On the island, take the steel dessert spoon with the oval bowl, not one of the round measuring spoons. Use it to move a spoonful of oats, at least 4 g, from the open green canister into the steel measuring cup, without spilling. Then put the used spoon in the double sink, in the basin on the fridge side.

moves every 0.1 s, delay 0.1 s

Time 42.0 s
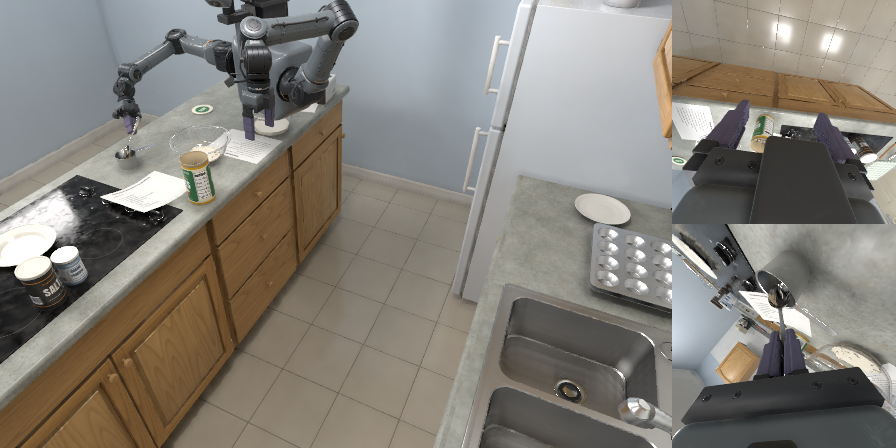C539 R292733683527549417549568555009e323677798 L444669565494600498455495411094e505604619

R499499500497513488500
R499500500497513488500
R500500499497512489500
R500499499497511490500
R500499500498508492500
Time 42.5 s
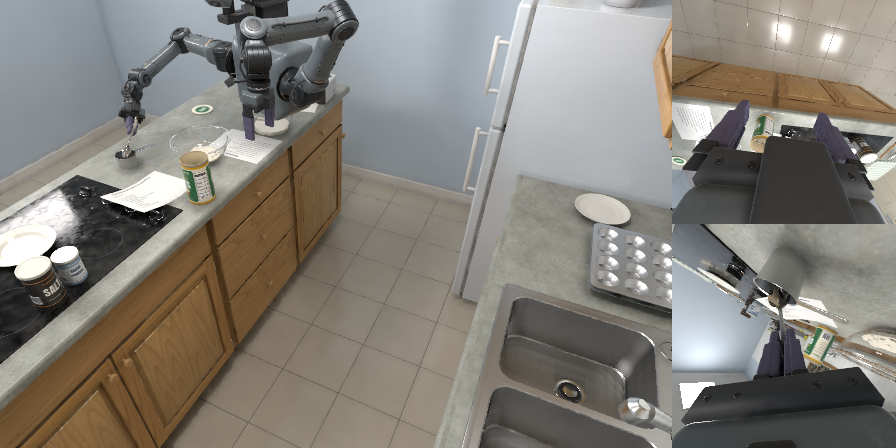C539 R291733682517540410572558539009e327677802 L445669565494600498455495411094e505604619

R499500501499505495500
R499500500499502497500
hold
hold
hold
R501499500500499502500
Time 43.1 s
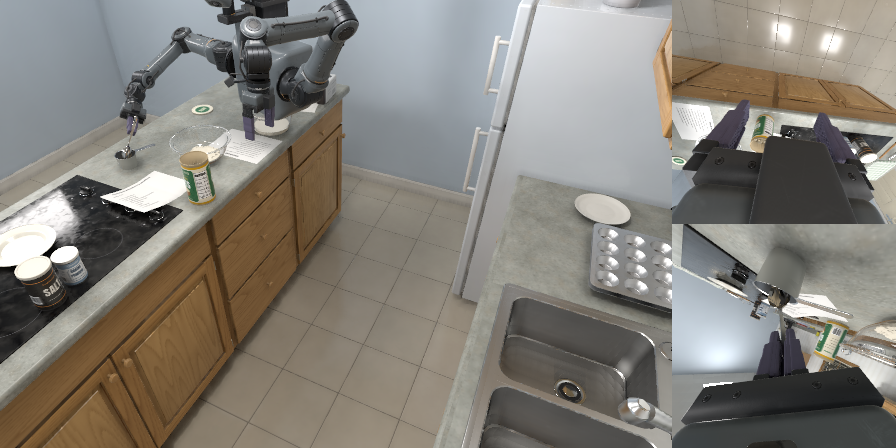C539 R291733683514537408578553533009e328677803 L444669565494600498455495411094e505604619

R501497500501498503500
R500495501501495505500
R500494502500493507500
R500492502501491510500
R501491503501489512500
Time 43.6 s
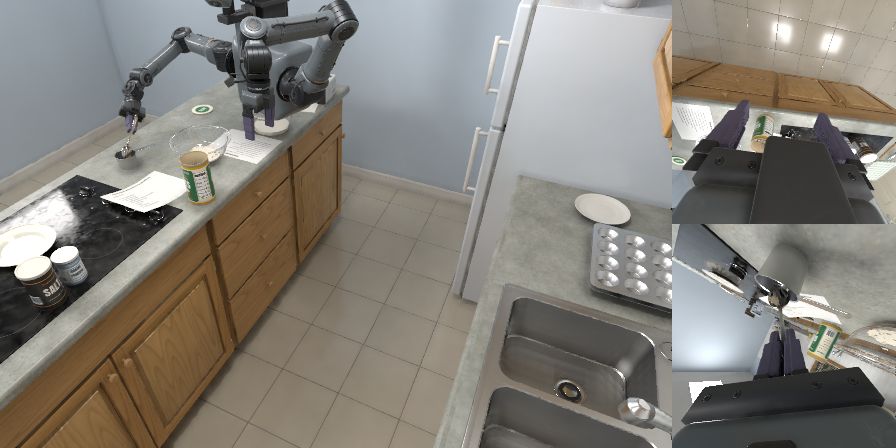C539 R291731683517539410571559539009e328677803 L444669565494600498455495411094e505604619

R500489503501488512500
R500489503501488512500
R500489503501488513500
R500489504502489513500
R499488507503490513500
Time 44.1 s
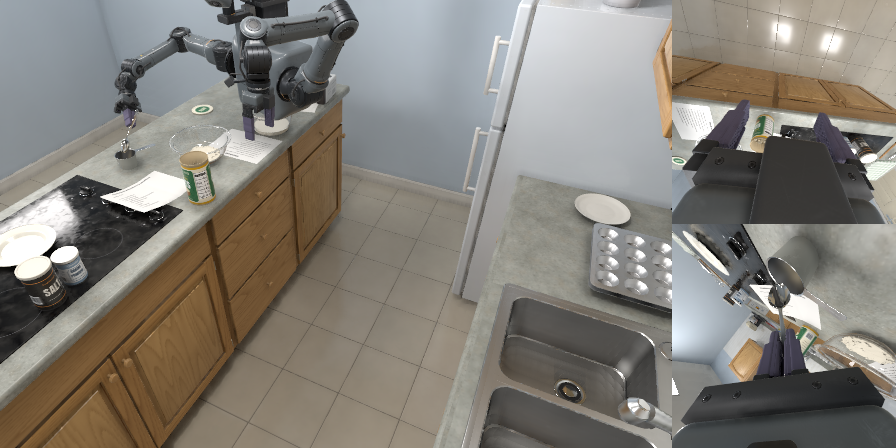C539 R292725685527546416545572553009e326676801 L444669565494600498455495411094e505604619

R497487510504492513500
R494486516506495512500
R493485522507499511500
R491483527509502512500
R490483531510504512500
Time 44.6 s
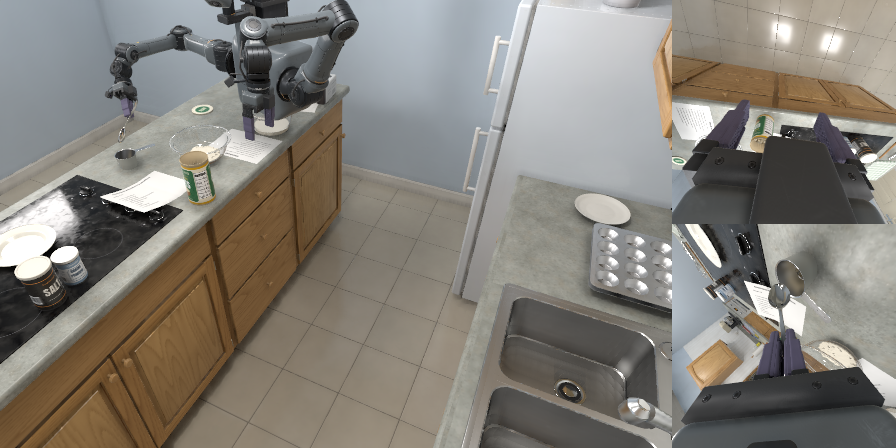C539 R289717692523560424521574565009e327675802 L444669565494600498455495411094e505604619

R488484533511506511500
R488485533511506511500
R488485532511506512500
R487487532511507512500
R487488532511506512500
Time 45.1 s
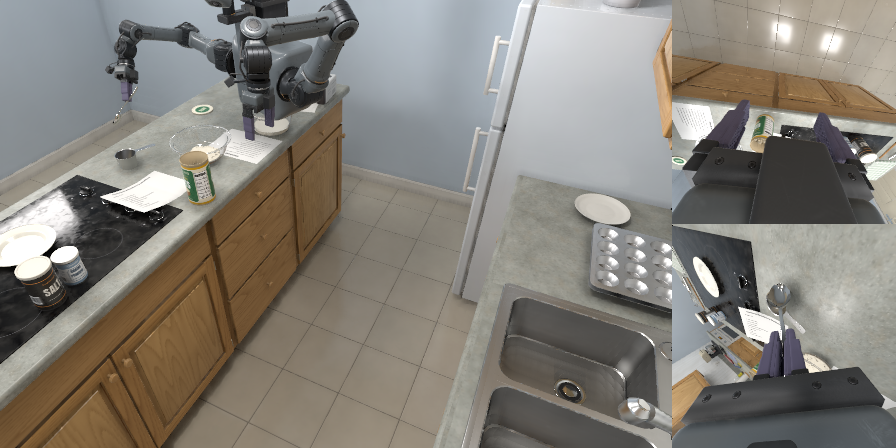C539 R283708712498579439512561578009e333673808 L444669565494600498455495411094e505604619

R487488532511506512500
R486489532511507512500e509489507 Le500500500
R485491532511507512500e513481508
R485493532511506511500e513480507
R485492532511506512500e514481507
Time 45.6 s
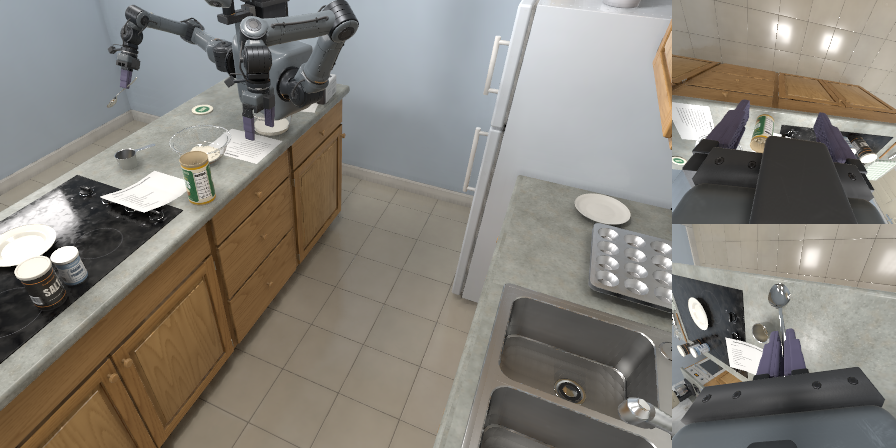C539 R275702731472587459510545589009e339667812 L445669565494600498455495411094e505604619

R485494532511507512500e517481509
R484497532511507512500e519477508
R482499533511506512500e521475507
R481500533511506512500e522473506
R481501534511506513500e522472503
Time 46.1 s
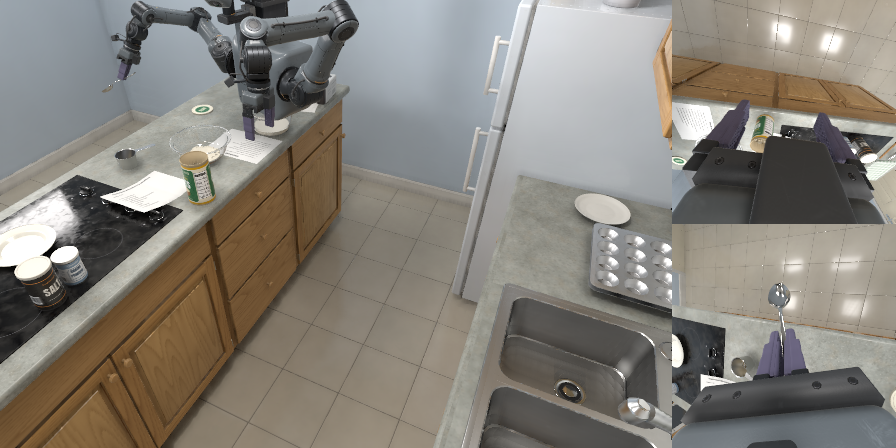C539 R266700749449584483513527595009e349654815 L444669565494600498455495411094e505604619

R481502534511506513500e518478502
R480504535511507512500
R478504535510507513500
R478504535510506513500
R479504534510506511500
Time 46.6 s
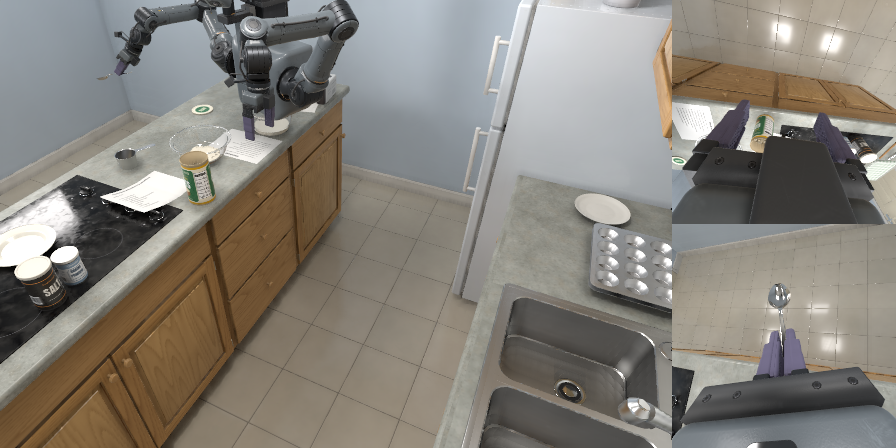C539 R255701769430571507520510597009e355647816 L444669565494600498455495411094e505604619

R482505529509505509500
R485505523507504508500
R489503517505503506500
R493502511503502504500
hold
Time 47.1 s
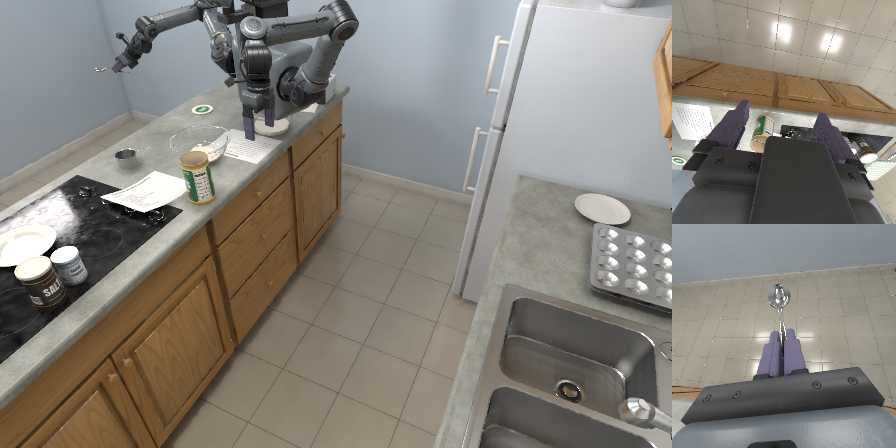C539 R247703781422559521527501596009e355646816 L445669565494600498455495411094e505604619

hold
R500499500
hold
hold
hold
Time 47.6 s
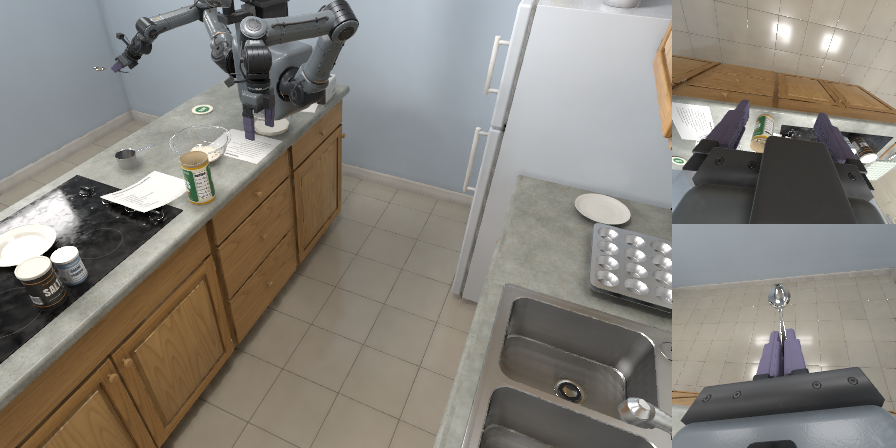C539 R246703783421557523527500596009e356646816 L444669565494600498455495411094e505604619

B501500502
B502500506
B505501513
B508502521
B511503528
B513504534
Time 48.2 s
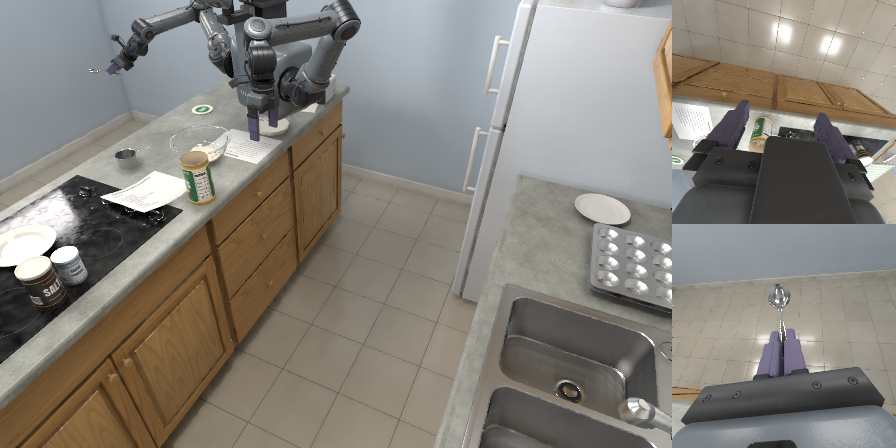C539 R242703773420557519524500597009e350646811 L449669563494600498459495409094e507604620

B515505540
B517506546
B519506551
B522507557
B523508561
